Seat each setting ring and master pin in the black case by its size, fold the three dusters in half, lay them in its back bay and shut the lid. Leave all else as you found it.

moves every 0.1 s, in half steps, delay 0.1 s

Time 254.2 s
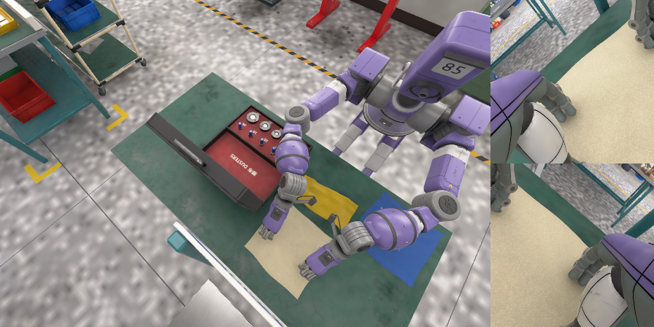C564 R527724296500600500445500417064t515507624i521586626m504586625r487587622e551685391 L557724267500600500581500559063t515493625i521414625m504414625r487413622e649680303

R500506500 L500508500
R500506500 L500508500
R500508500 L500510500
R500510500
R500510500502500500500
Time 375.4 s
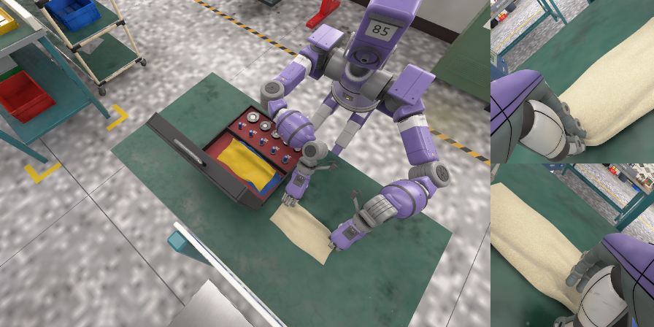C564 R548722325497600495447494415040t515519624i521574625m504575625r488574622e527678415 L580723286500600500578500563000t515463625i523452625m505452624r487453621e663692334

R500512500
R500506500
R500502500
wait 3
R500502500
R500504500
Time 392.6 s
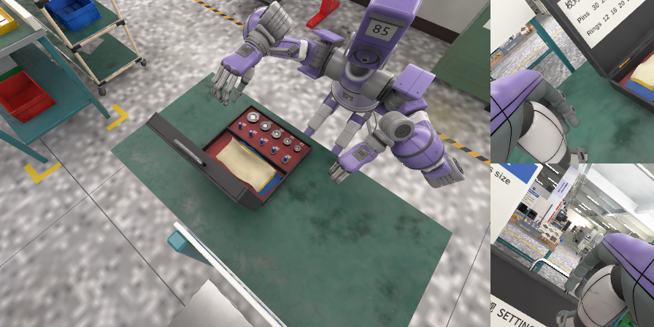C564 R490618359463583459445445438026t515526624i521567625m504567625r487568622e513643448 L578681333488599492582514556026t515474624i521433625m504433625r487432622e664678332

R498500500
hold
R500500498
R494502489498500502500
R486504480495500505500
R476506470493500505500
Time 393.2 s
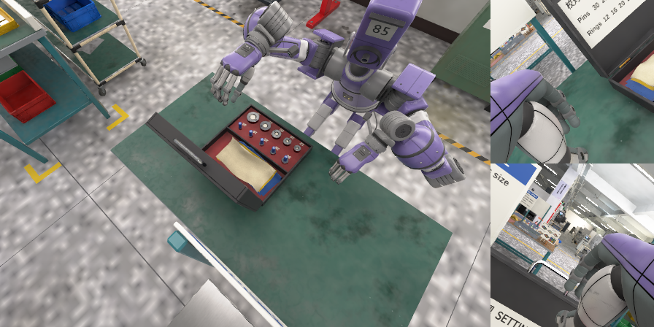C564 R489618357462582458445443438026t515526624i521567625m504567625r487568622e513643447 L578680333488599492582514556026t515474624i521433625m504433625r487432622e664678332

R471506462491500508500
R467508453490500510500e503510481
R465508451488502510500e504510479
R463508450488502510500e506516477
R461510450488500512500e506516475
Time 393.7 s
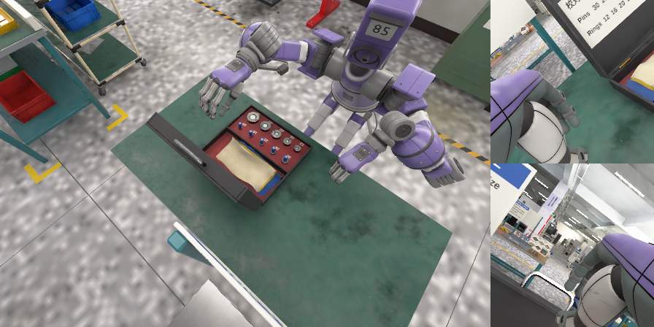C564 R481619347457576452449435443026t515526624i521567625m504567625r487568622e514646443 L578680333488599492582514556026t515474624i521433625m504433625r487432622e664678332

R462510448488500512500
R463508450488500510500
R468508455488500510500
R473506462490500510500
R481504473493500507500
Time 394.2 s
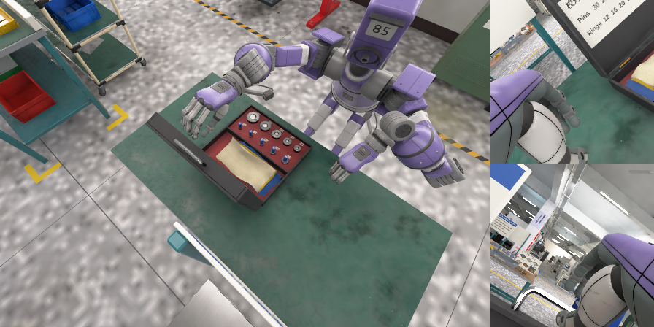C564 R471621333450566444456425451026t515526624i521567625m504567625r487568622e517649434 L578680333488599492582514556026t515474624i521433625m504433625r487432622e664678332

R484504480495500505500
R492502489
hold
hold
R498502498t500502500i500498500m500498500r500498500
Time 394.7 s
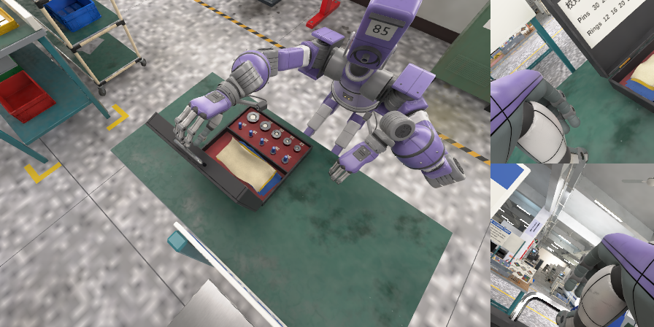C564 R468622328447562441459421454026t515526624i521567625m504567625r487568622e519650430 L578680333488599492582514556026t515474624i521433625m504433625r487432622e664678332

R495506495t500503499m500499500
R492510489t500501500m500499500
R490512488t500504499i500497499
R487514486t501509498i500494498m500498499
R487516486t500499500i500499500m500500501
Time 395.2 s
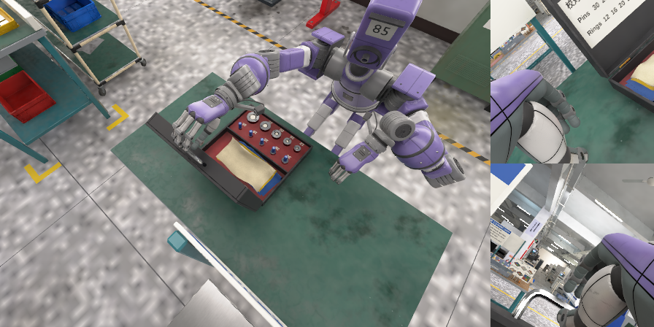C564 R465625325447562442459421454018t515532623i521563624m504566625r488566622e521651427 L578680333488599492582514556026t515474624i521433625m504433625r487432622e664678332

R489514486t500503500i500498500m500498500
R488512490t499495502i500504502m500500501
R492508491i500503501
R495506493
Rt500499500
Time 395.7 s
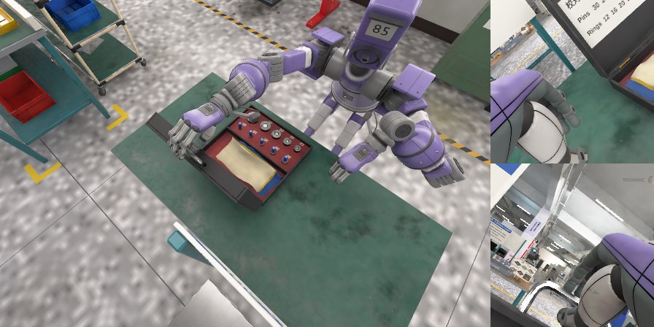C564 R463628323447562442459421454021t515529625i521565626m504565626r488566622e523651424 L578680333488599492582514556026t515474624i521433625m504433625r487432622e664678332

hold
hold
Rt500505500i500494500m500494500r500494500
R500502500
Rt500505500i500493500m500494500r500494500
R500504502498500498500t500505500i500493500m500494500r500494500
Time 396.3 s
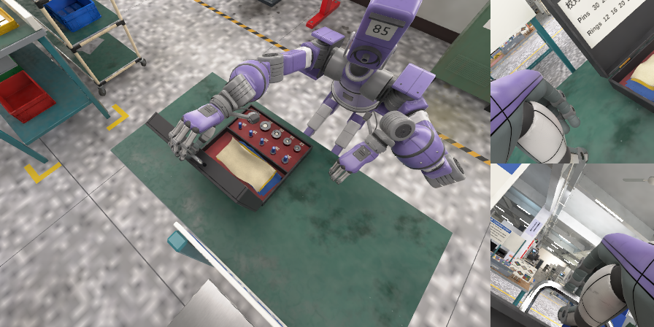C564 R463628322447562441459421454013t515532624i521560626m504560626r487561622e523651424 L578680333488599492582514556026t515474624i521433625m504433625r487432622e664678332

Rt500505500i500493500m500494500r500494500
R500502500500500500500t500505500i500493499m500494499r500494500
R500500500t500505500m500495499r500494500
Rt500505500
Rt500501500m501500500r500496499
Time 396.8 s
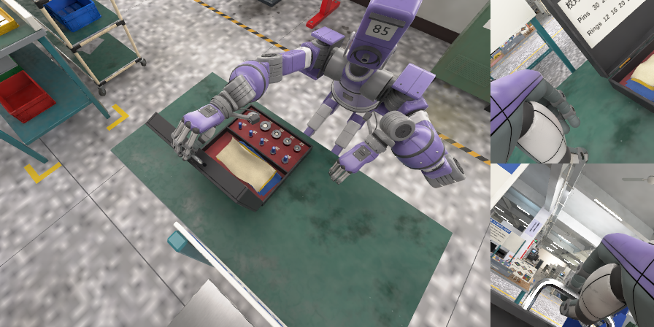C564 R463628322447561441459421455000t515539625i521552625m504552625r487552622e523652424 L578680333488599492582514556026t515474624i521433625m504433625r487432622e664678332

Rt501504498i500496499m500500499r500495499
Rt501509496i500494498m500499499
Rt501512495i499492497m500497499
hold
Ri499492497r501498499
R500498502
R503496506
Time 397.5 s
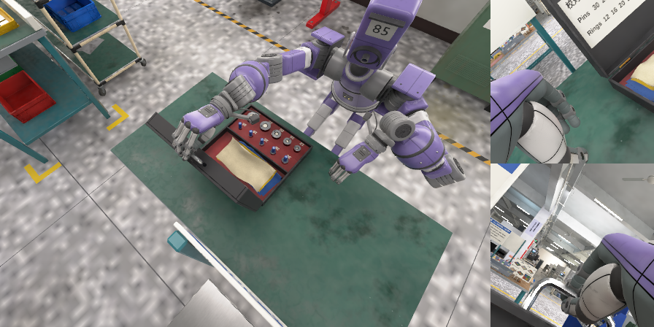C564 R463629322448561441459421455000t515542623i520551625m504550624r487548622e523652424 L578680333488599492582514556026t515474624i521433625m504433625r487432622e664678332

R508494509502500500500
R513492514
R515490518502500500500
R518490521502500498500r500499499
R520490523502500498500
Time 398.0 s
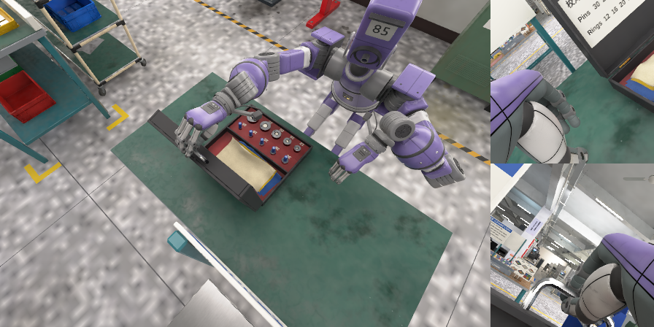C564 R465627325448562442458422454000t515542623i521551625m504550624r488548622e520652427 L578680333488599492582514556026t515474624i521433625m504433625r487432622e664678332

R523490525504500497500
R523490526e484492527
R523490525502500498500 Le504498499
R520492523502500498500
R518494521504500497500
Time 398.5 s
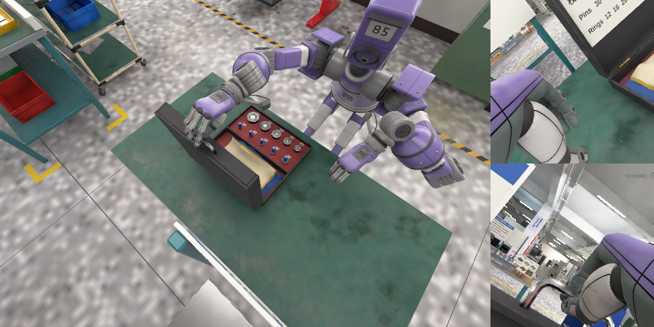C564 R471625331449564443457424452000t515542623i521551625m504550624r488548621e516652434 L578681333488599492582514556026t515474624i521433625m504433625r487432622e664677332

R515494518
R510496512
hold
hold
hold
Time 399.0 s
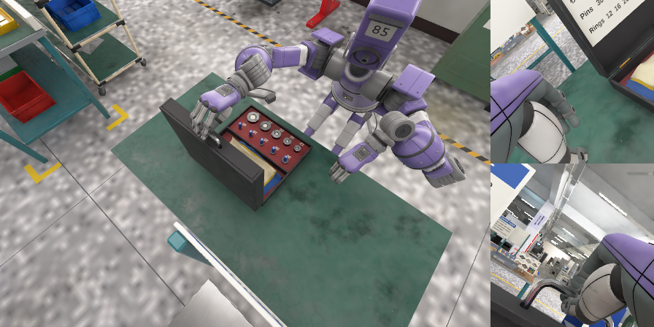C564 R474625335450566444456425451000t515541624i521551625m504550624r488548621e514652437 L578680333488599492582514556026t515474624i521433625m504433625r487432622e664677332

R508496509502500498500
R515494518
R525492526502500498500
R530492531504500497500
R535494539504500497500
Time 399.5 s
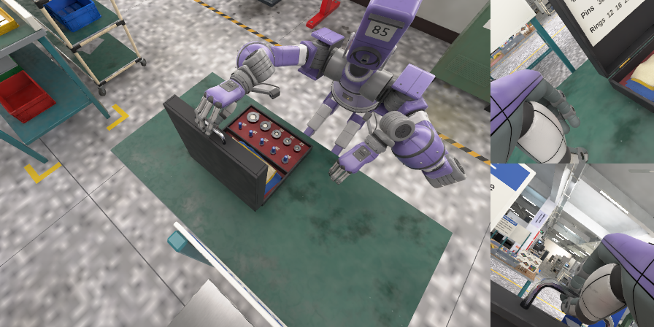C564 R477624339450567445455426450000t515541624i521550625m504550624r488548621e513652440 L578680333488599492582514556026t515474624i521433625m504433625r487432622e664677332

R538494542504498497500r500500501e486496537
R538494542504498497500t502511496e488494537
R540496542503500495500r500499500e491496530
R540500544r500498499e491498528
R540500544504500497500e491500530
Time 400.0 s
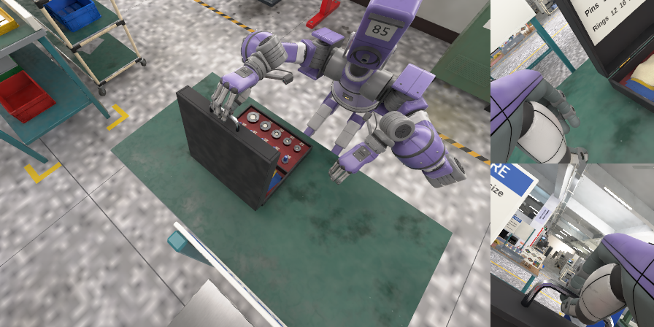C564 R487624350453570447453429448000t515541624i521550625m504549624r487548622e509651448 L578681333488599492582514556026t515474624i521433625m504433625r487432622e665677332

R538502542504500497500e493498528
R538504542504500497500e493498530
R538506542
R540508544502500498500
R538508542t501512496i500494498
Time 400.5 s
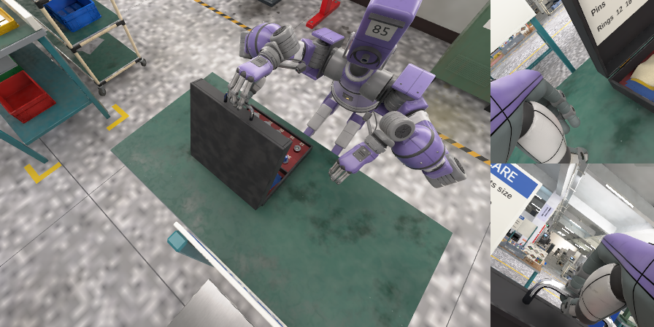C564 R497626361453572448452430447000t515541624i521550625m504549624r487547621e507652456 L578681333488599492582514556026t515474624i521433625m504433625r487432622e665677332

R538510542
R538512542
R538514542
R537516540e498498523
R535516539e498498525
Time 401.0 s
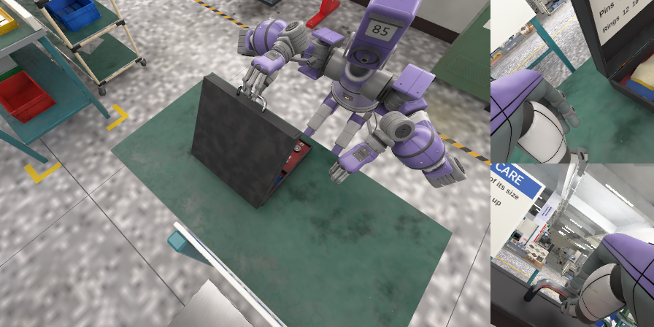C564 R507631372454572448452430447000t515540624i522550625m504549624r487547621e505654463 L578680333488599492582514556026t515474624i521433625m504433625r487432622e665677332

R532516535e498500521
R527514530e497502517
R522510523e498500513
R517506517e501496508
R510500510
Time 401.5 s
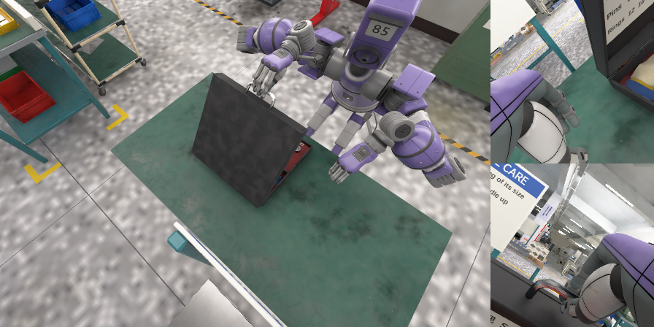C564 R514635380454572448452430447000t515540624i522550625m504549624r487547622e504654468 L578681333488599492582514556026t515474624i521433625m504433625r487432622e665677332

hold
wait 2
R500500498
R499504496t502513495
hold
Rt502514495m500499499
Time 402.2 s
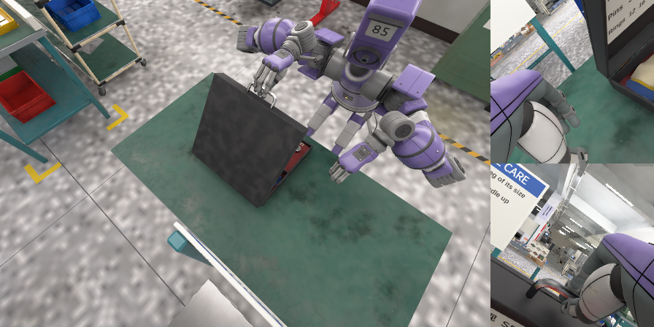C564 R514636380454572448452430447000t515541624i522550625m504549624r487547621e504654469 L578680333488599492582514556026t515474624i521433625m504433625r487432622e664677332

Ri499493497
hold
R500500498
hold
R497500496 B499500500
R497500494 B498500500
R495500495t502512496 B496500500
R495500493t502511496 B495500500
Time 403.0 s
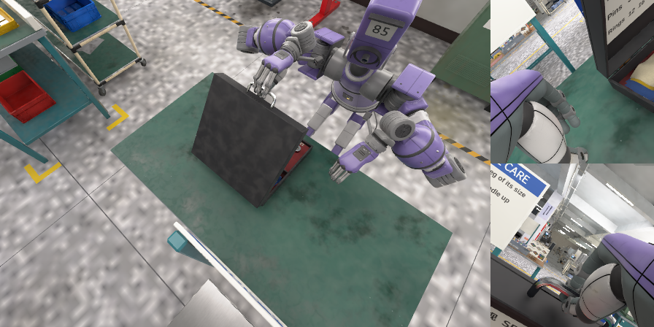C564 R514636380454572448452431446000t514542623i522550625m504550624r487546621e505655469 L578680334488599492582514556026t515474624i521433625m504433625r487432622e665677333

R492498491 B495500500
R492498491 B494500500
R492500489 B493500500
R490500490 B492500500
R490498488 B492500500
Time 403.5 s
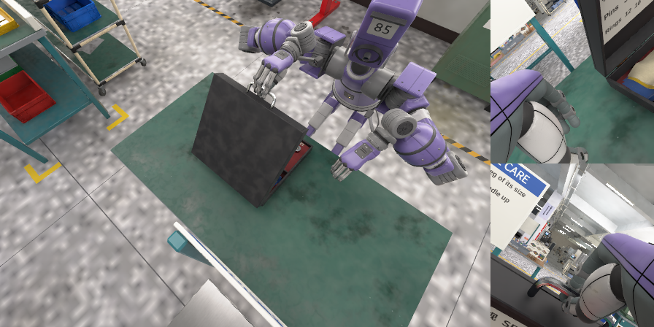C564 R514636380454572448452431446000t514542624i522551625m504550624r487546621e507655470 L580680336488599492582514556026t515474624i521433625m504433625r487432622e667677335

R487498486 B491500500
R487500484 B490500500
R487500484 B489500500
R485500482 B489500500
R484500480 B488500500
